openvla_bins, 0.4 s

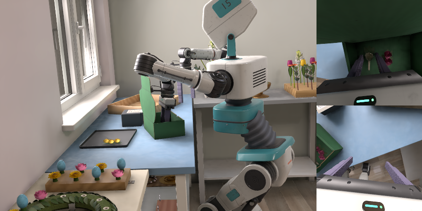R 166 -41 2229, 7 98 20, 56 -20 80, 128. L 29 121 1949, -9 98 16, -25 -18 95, 46. Base. Camera 543, -7 -98 -20

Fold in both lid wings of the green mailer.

128 128 128 128 128 128 255 133 108 138 132 149 134 92 128 128 128
